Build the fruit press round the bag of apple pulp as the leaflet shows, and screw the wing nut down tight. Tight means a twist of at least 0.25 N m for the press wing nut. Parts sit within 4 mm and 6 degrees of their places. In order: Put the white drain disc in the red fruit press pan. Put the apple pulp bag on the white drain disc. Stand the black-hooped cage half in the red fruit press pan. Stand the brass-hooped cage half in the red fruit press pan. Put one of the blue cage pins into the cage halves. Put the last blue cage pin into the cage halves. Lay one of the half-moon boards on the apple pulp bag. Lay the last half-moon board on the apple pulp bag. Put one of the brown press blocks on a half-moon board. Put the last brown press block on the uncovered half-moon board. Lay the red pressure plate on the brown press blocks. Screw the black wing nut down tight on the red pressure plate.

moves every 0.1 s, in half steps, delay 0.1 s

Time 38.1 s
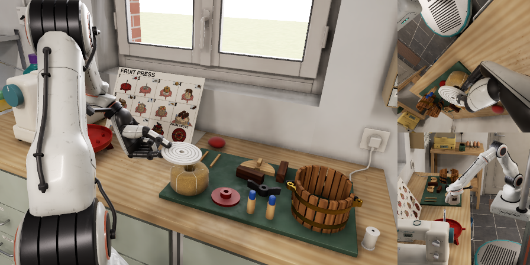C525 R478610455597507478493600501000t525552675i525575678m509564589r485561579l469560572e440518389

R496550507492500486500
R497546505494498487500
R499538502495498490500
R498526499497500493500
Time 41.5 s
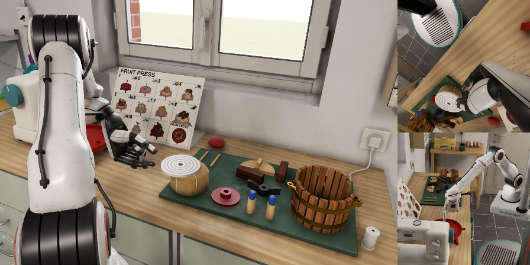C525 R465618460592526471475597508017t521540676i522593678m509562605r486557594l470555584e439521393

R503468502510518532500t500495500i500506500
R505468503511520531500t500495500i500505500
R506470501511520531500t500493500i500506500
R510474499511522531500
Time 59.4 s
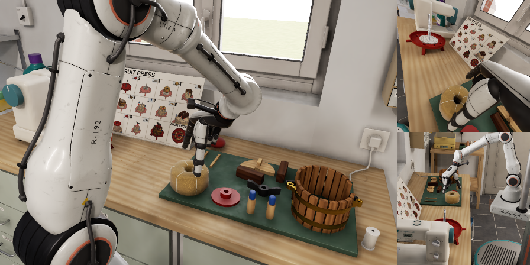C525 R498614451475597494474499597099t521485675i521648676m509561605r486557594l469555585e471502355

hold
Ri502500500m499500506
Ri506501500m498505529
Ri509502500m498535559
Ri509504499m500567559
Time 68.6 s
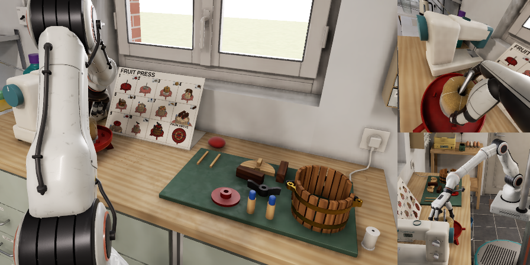C525 R395615504473596494472498596113t521500677i533636680m508632678r486561579l469559572e444513385

hold
hold
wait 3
R499492497
R498490496
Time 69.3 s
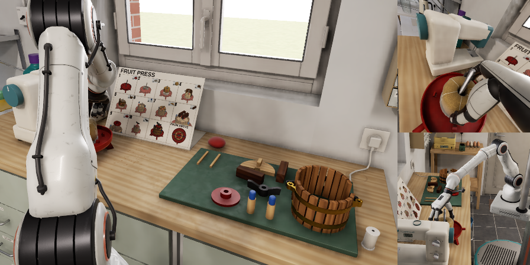C525 R394616504473596494472498596113t521500677i533636680m508632678r486561579l469559572e444513384

hold
R499494497
R499496497
R499500497t500525501i499496501m501483499
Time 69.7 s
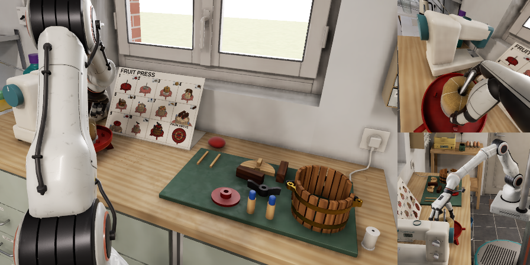C525 R394615504473596494472498596113t521500677i533636680m508632678r486561579l469559572e444513384

Rt500508501i500499500m500494500
Rt500499500i500501500m500501500
Rt500499500m500501500
Rt500499500i500501500m500502500
Rt500499500i500501500m500502500
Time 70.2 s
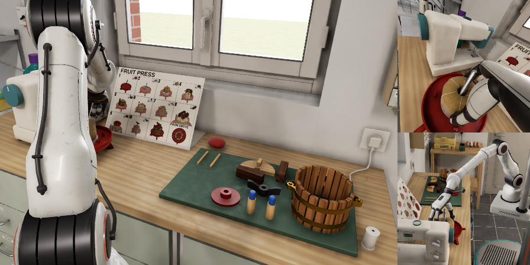C525 R394615504473596494472498596118t521497677i533639680m508635678r486561579l469559572e444513384

R501498498t500493500i500503499m500507500r500499502l500499502
R501494498t500490499i500507498m501512500r500500505
R502488497i500509497r500499506l501497507
R500464496t501496499i500510497r500499504l501498505
R505442496t501500500i500505498m500499499r500496506l502497505
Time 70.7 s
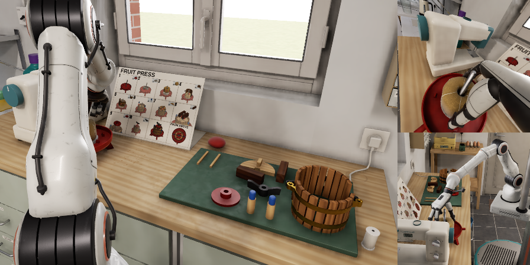C525 R394614504473596494472498596137t521488676i533645678m509646678r486560585l469556577e444512383

R534438488500502500500r500497505l501498504
R568454479499506502500t500504501i500497501m500498500r500499507l500500505
R591474472498508503500i501497500m500497501r500500504l500501504
R604490466499510502500t500505500i501498499m500494500
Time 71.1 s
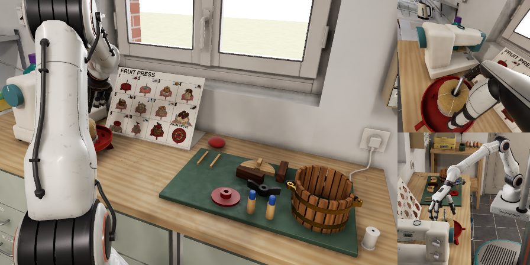C525 R403602501472596496475497597133t522490677i533643679m509644678r486557593l469555583e449507376

R609500465499510502500
R608500467499508502500t500504500i500499499m500495500
R608502467499508502500t500503500i500497499m500496500
R608500467499510502500t500505500i500495500m500495500
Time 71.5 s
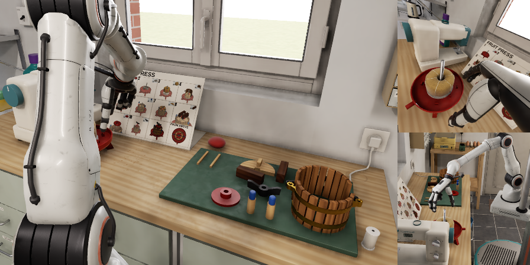C525 R427602494470595498483496598123t522495677i534640678m509637678r486557594l470555585e455504367

R608500467499510502500t500505500i500496500m500496500
R608500467499510502500t499505500i500495500m500495500
R607502466499508502500t500504500i500495500
R609502465499508502500t500504500i500495500m500495500
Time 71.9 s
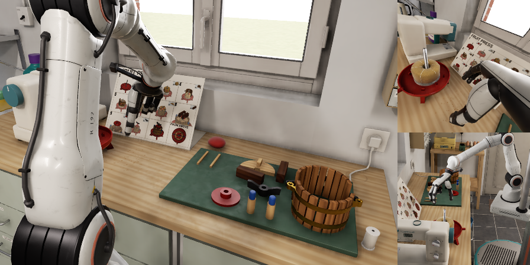C525 R450602487467594501491496599110t521501677i534633678m508631678r486557594l470555585e460502362

R609500465499510502500t500504500i500495500m500496500
R608500467497510501500t500503500i500498500m500498500
R608500467498510499500t500514501i500493501m500493500r500500497l501501497
R608500467500510500500t500504500i500496500m500495500r499500500l501500500
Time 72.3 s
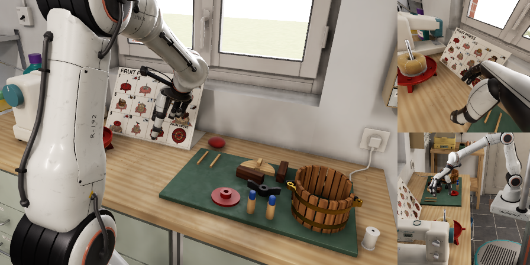C525 R474602480466594504498495600100t522506677i534628678m508627678r486557594l470555585e465501359

R607500466501510503500t500502499i500496499m501495500r500500501l500500501
R609500465499510502500t500501499i500497499m501495500
R608502467500508500500t500503500i500495500
R608500467500510500500t500505500r500500499l501500499
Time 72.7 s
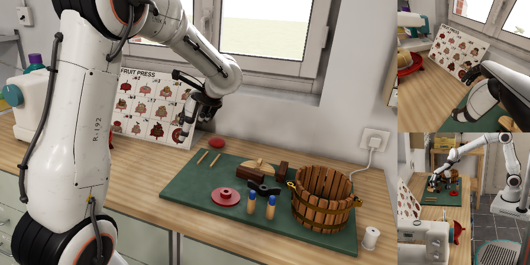C525 R497602473465593507506495600086t522513676i534621678m509619678r486557594l470556585e471502359

R608500467499510502500t500516499i500491500m499493499r500500496l501500497
R607500466499510502500t500504500i500496500m500495500r500500501l501500500
R608500467502510501500t500502500i500495500m500496500r500500502l500500501
R604500466502510501500t500505500i500496500m500497500r500500501l500500501
